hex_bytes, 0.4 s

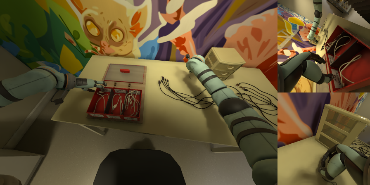R 398 512 512, -6 92 39, 99 2 10, 0, tips 14 34 89, 17 43 91, 5 37 56. L -224 404 287, 6 94 33, -97 13 -21, 47, tips 17 -20 105, 18 -73 106, 3 -86 105. Base. Head 2 44. Camera 532, 0 84 55, 100 1 0

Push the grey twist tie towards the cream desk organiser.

5E65BA6C49327F9778FFF7FA7C08297F483C82C8007FF7E88008008008008008006C5800800800800800800800800800800800800800800
